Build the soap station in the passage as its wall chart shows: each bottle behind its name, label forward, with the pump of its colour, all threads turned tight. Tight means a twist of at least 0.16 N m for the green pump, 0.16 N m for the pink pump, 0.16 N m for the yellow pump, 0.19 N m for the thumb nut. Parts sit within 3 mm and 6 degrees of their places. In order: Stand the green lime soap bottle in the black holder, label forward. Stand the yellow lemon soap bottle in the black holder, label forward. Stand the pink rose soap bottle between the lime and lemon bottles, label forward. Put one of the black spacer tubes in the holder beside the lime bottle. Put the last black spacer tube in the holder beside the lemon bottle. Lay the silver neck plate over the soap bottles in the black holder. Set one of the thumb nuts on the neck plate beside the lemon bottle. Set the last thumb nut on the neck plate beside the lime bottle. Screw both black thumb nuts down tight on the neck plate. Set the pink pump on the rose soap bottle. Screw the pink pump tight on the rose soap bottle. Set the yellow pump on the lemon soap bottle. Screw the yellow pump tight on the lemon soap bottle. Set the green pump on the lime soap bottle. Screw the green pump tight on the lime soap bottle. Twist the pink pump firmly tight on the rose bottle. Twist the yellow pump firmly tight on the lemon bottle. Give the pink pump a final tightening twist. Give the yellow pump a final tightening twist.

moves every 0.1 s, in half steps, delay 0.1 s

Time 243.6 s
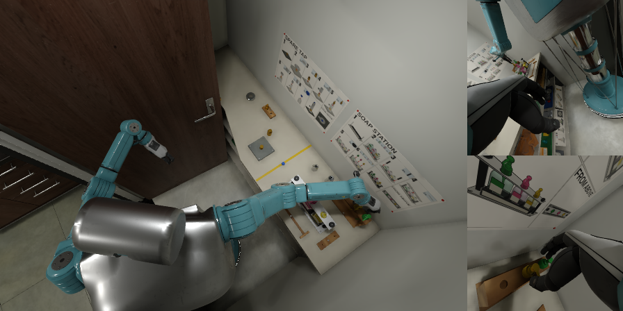C570 R641789291503600498590496458052t515513624i524580625m507581625e545745296 L414779349503600498413503549045t516483625i524424626m506423626e371730299

hold
hold
hold
hold
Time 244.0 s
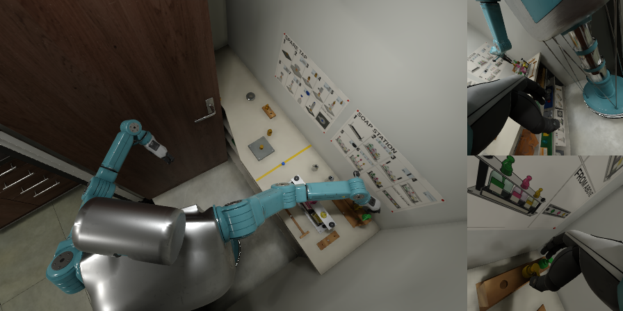C570 R641789291503600498590496458052t515513624i524580625m507581625e545745296 L414779349503600498413503549045t516483625i524424626m506423626e371730299

hold
hold
R500526502t500503500i500498500m500498500
R501548504t500509500i500492500m500492500
